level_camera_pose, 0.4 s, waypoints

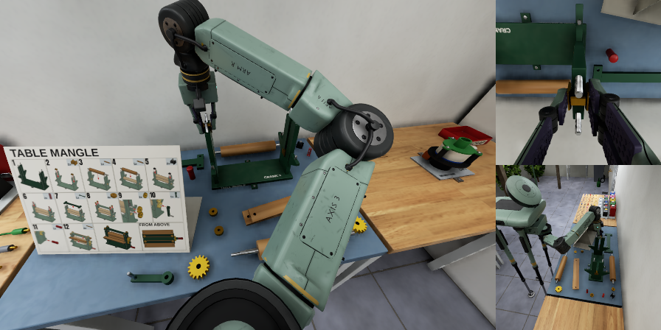R -124 268 468, -4 97 25, -98 0 -18, 25. Base. Camera 516, 0 68 73, 100 0 0
R469567367496597525402500482025 B500500500

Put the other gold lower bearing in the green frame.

R469576365489576564402501482000
